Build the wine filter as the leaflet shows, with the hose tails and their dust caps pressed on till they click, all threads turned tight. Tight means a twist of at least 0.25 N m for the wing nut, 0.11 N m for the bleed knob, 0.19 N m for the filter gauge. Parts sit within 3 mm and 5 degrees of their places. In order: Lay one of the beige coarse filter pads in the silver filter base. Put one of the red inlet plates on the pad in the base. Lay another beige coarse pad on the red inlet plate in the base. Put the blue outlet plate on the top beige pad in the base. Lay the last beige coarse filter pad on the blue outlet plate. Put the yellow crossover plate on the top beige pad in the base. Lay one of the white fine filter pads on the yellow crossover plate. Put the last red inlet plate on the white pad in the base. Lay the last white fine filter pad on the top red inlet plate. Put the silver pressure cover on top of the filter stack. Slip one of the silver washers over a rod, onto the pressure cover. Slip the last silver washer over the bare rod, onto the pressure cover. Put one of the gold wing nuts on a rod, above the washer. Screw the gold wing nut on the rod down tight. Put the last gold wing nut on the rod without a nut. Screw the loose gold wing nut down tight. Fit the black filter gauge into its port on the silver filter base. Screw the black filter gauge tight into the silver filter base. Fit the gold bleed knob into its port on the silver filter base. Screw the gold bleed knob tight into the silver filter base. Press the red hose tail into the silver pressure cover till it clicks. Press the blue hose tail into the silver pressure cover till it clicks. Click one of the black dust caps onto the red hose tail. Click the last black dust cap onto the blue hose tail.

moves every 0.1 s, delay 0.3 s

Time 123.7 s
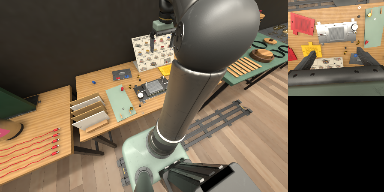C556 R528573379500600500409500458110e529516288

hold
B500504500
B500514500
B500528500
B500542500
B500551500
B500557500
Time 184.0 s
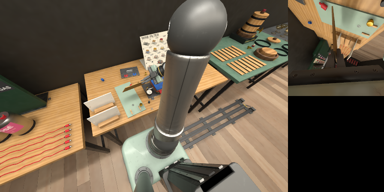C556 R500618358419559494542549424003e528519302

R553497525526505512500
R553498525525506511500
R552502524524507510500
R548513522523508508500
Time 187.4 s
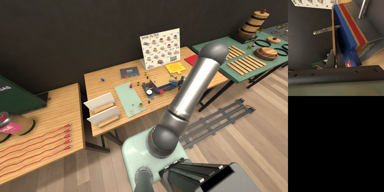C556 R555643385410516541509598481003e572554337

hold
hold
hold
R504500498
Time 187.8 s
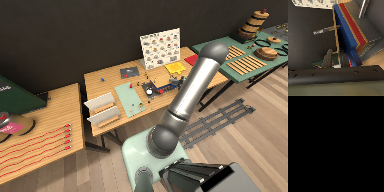C556 R555643385410516541508598481018e572554337

R509500495
R513500494
R515500493
R515500493
R514500493
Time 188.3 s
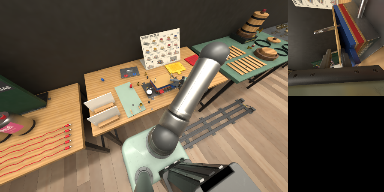C556 R557643384410516541508598481024e573555336

R511500495
hold
hold
hold
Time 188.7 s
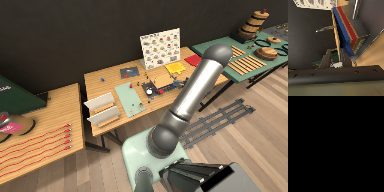C556 R562643381410516541508598481024e576556335

R500500500
R501498502
R504487510501500497500
R509478520503500493528
R513487530506501484500
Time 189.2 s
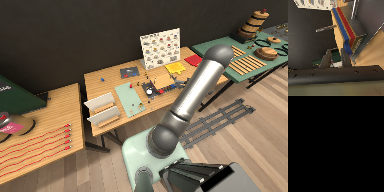C556 R564643380410516541508598481024e576556335

R517502537510501475500
R517508537511499471500
R517510533510498470500
R517510530509496469500
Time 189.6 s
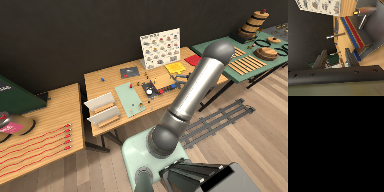C556 R568637389413525543521597485052e572551334

R517510529508495469500
R517509529506494470500
R516509528505492470500
R517509528503490469500
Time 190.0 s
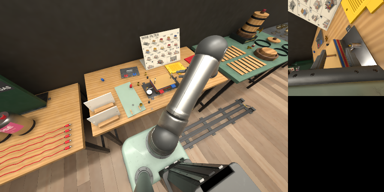C556 R576641404430554546562579502052e565548336

R518510529502490469500
R519511532500489470500
R519513532498488472500
R515517525498491480500
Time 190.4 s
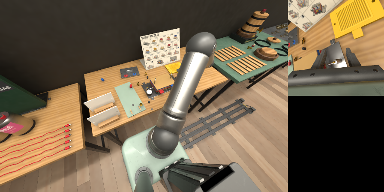C556 R583645417455578544589542517052e556548340

R509519516499495488500
R505513507499498494500
hold
R500501499
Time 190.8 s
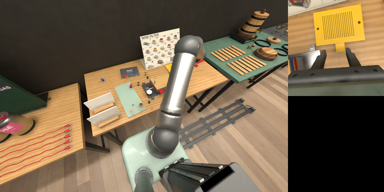C556 R591651430482590538594505533052e549555348

R500501499500500500500
R499502500
R499512502501500500500
R498522504
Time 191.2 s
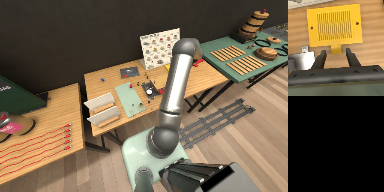C556 R592654432486592537594500535052e548557350

R499522504
R498517503
R499512502
R500509501
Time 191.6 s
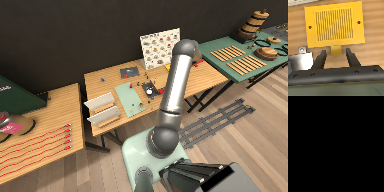C556 R591659433486591538594500535052e548560351

hold
R500501500
R500500500500499500469
hold
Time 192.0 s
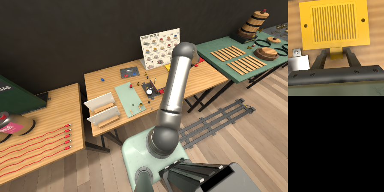C556 R591665434486591538594500535052e549563353

hold
hold
hold
hold
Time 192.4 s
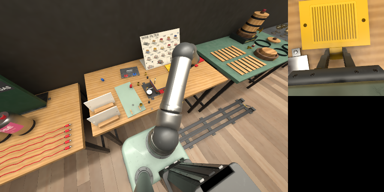C556 R591665434486591538593500536033e549564353

R498479498
R496458495
R492446489
R489447483
R485449477501499500500
R481453472500498500500
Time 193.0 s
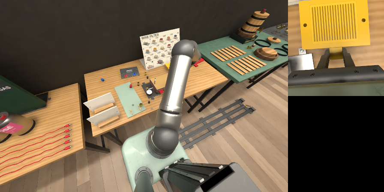C556 R590656433486592538593500536034e547558351

R476463466500498500500
R473473460500498501500
R470484455500498501500
R468493453
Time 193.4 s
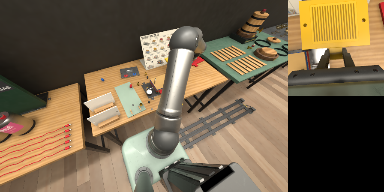C556 R584634423486591538593499537034e539542338

R467498452500498500500
R467499452
R468500452500498500500
R469502453
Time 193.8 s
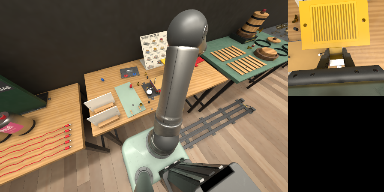C556 R571626403484591537592500539034e532527320

R474504461500499501500
R480506471500499501500
R488510483
R495511492
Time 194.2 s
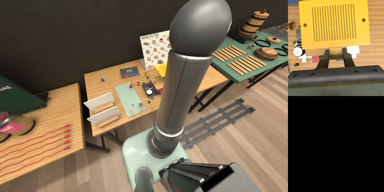C556 R559626385484591537591499541034e530518299

R499508498
R500502500
hold
hold
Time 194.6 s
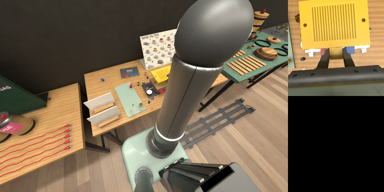C556 R551631373483591537591500542034e530516292

R500502501501499500500
R500506502
R500510501
R500512500
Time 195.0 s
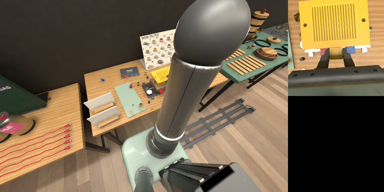C556 R551632373483591537591500542034e530517293

R499513500
R500513500
R500508500
R500503500500500500500
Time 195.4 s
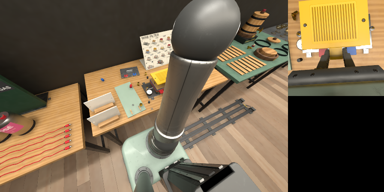C556 R551637374483591537590500543034e530518297

hold
hold
R501501500498500499500
R502499500497500499500
R502499501
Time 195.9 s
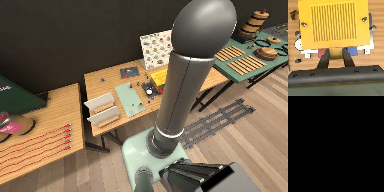C556 R551639374482591538590500543034e530518300

R499499503
R498499502
R497499501
R498499499
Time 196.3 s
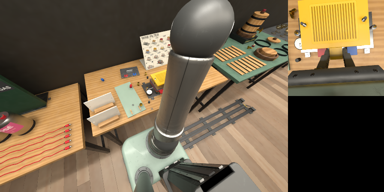C556 R552639374483592535590500543034e530518300

R499499499
R500501500
R501502501
R501502501
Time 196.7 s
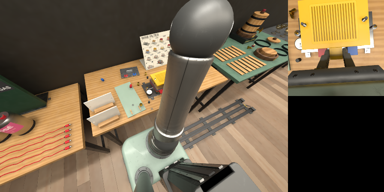C556 R551639374484592535591500542033e529518300

hold
hold
R499507500
R499515500
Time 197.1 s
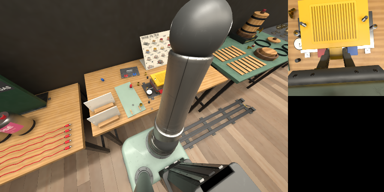C556 R551640374483592536591500543033e529519301

R500516500
R500513500
R500509500
R500505500
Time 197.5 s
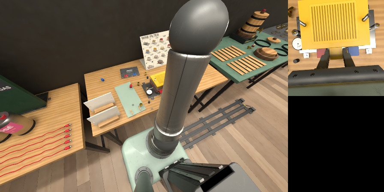C556 R551643374483592536590500543034e530520304

R500502500
R500501500500500500510
R500500500500500500509
hold
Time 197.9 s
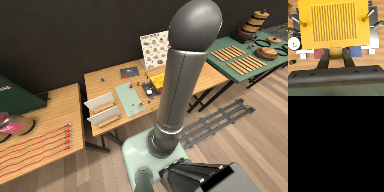C556 R551648374483592536590500543034e530521308

hold
hold
hold
hold
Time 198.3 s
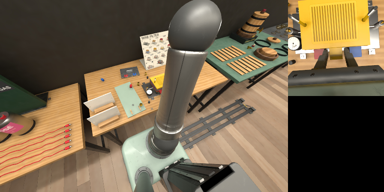C556 R551648374483592536590500543042e530521308

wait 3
R499483500
R500467499
R500467499
R501477501
R500488500
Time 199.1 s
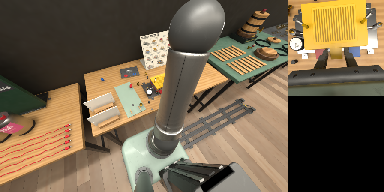C556 R551643374483592536590500543042e530520305

R500496499
hold
hold
B500501500
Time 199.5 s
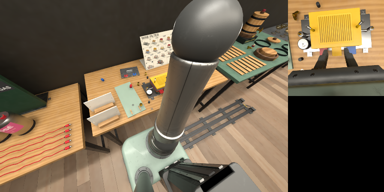C556 R551634373483592536590500543042e529517296

B500509500
B500523500
B500538500
B500549500
B500553500
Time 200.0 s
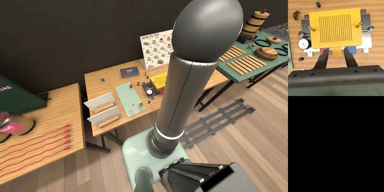C556 R551634373483592536590500543042e529517295

B500551499
B500544499
B500532500
B500516500
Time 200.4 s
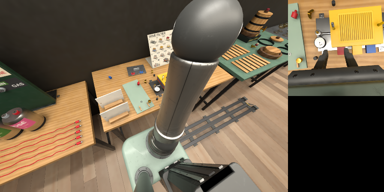C556 R551634373483592536590500543042e530517296

hold
hold
hold
hold
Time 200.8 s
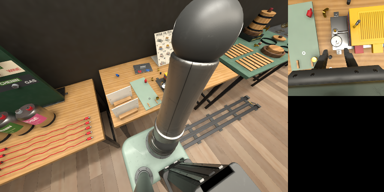C556 R551634373484592536590500543042e530517296

hold
R482496489495508505500
R463491477489516510500
R457489473485521512500
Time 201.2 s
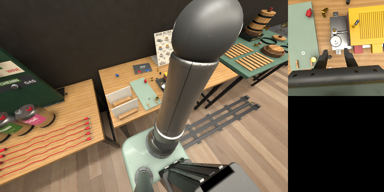C556 R551634373483592536590500543042e530517296

R460490475483524513484
R461491475482524512500
R462491475482524511500
R464491477481525509500
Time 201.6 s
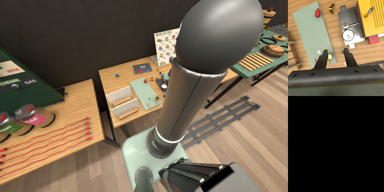C556 R539631366478594527596516522042e529515286

R466491478480525508500
R465491478480524507500
R465491477479524506500
R464490477478524505500
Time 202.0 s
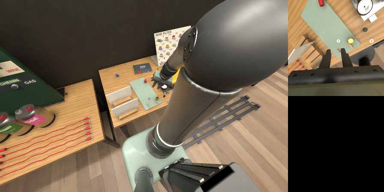C556 R522627354470595510592531479026e531515279

R462490476478524503500
R459490474478523502500
R459492474479521501500
R469501481485515500500
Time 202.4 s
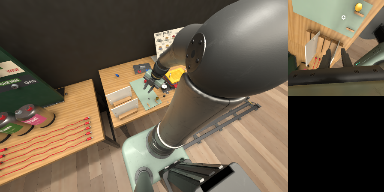C556 R506623344462592492574525438026e531514276

R480510488491508500500
R491508494496504500500
R498503499
R501500500500500501500
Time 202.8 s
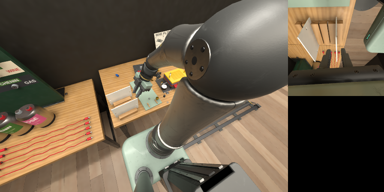C556 R490620333457588478551503414026e530514275

hold
R500500500
hold
hold
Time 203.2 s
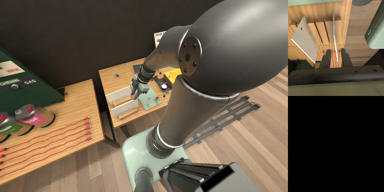C556 R487623332456587476548500412026e529514277

hold
R501500501
hold
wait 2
R496515499
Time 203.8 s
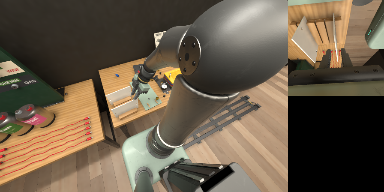C556 R488623332456587476548500412026e529514277

R493528497
R493528497
R496521497500500500500
R497515498
R498510499
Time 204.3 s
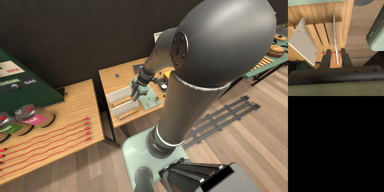C556 R486629331456587476548500412026e526515282

R499505499
hold
hold
R500500500500500500494
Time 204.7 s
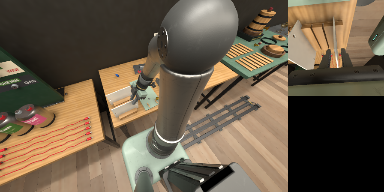C556 R485636330456587476548500412026e522516288

hold
hold
R500500500500500500494
hold
